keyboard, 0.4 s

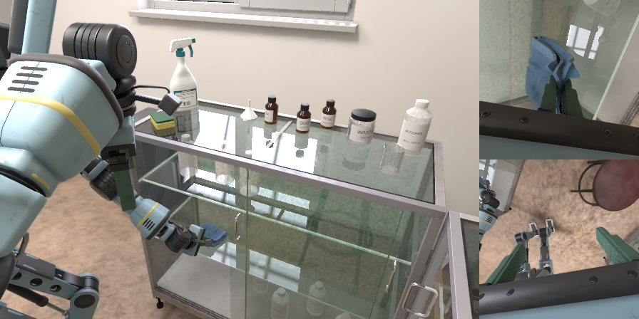R -184 305 456, 0 100 1, 28 1 -96, 110. L -140 980 1017, 39 66 65, -33 75 -57, 9. Camera 1453, 0 50 86, 100 0 0

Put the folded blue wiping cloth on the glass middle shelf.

L> d1 r4 w2 z35
